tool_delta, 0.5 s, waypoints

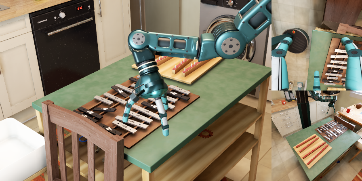R 20 655 1000, 0 100 0, -44 0 90, 148, tips 0 -84 153, 73 42 153, -73 42 153. Base. Camera 802, -2 48 87, 100 5 0

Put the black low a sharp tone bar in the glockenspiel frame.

R500500500500500500475t500515500i486492500m514492500
